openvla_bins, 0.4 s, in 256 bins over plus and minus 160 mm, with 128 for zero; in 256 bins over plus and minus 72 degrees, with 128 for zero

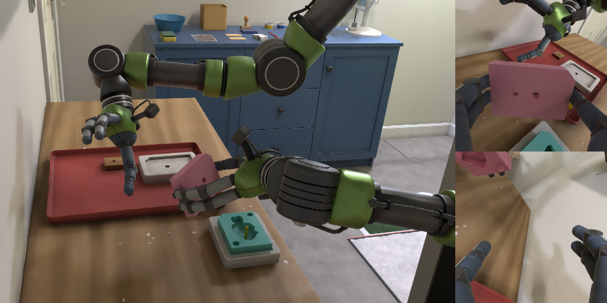R -200 18 859, 7 60 -80, -35 -74 -58, 109, tips 0 -64 146, 12 62 147, -12 62 147. L -44 52 842, -82 14 56, 45 -45 77, 96, tips 0 57 145, 12 -56 147, -12 -56 147. Base. Camera 532, 6 -90 -43

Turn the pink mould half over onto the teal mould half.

105 122 160 139 184 122 220 128 128 128 128 128 128 128 128 128 144 133 129 124 127 94 165 128 128 128 128 128 128 128 128 128 128 128 128
